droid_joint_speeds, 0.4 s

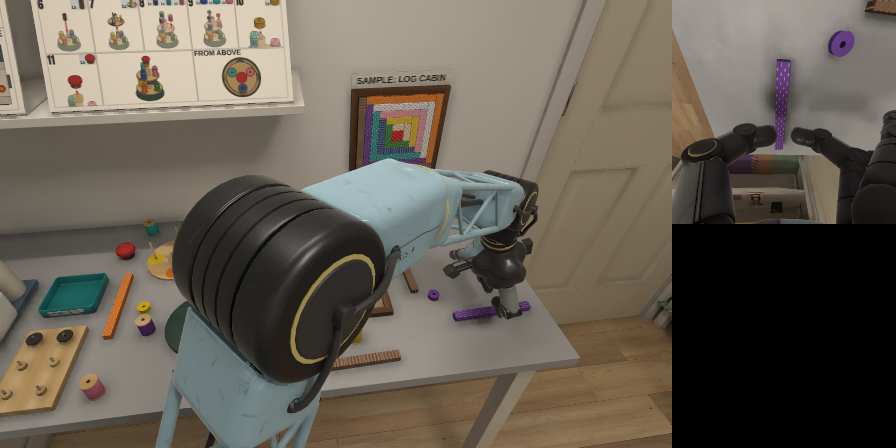R joints 19 22 -11 94 -2 51 -52, 691 -353 54, 16 -19 -97, 90 43 6, 17, tips 0 -21 157, 30 124 157, 0 19 160, -30 122 159. Torso joints 141. Camera 92 -165 679, 75 19 -63, 25 -97 1

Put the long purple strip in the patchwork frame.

[0.01, 0.03, -0.01, 0.01, -0.01, -0.06, -0.01, 0.89, 0.000, 0.000, 0.000, 0.000, 0.000, 0.000, 0.000, 0.000, 0.000, 0.000, 0.000, 0.003, 0.000]
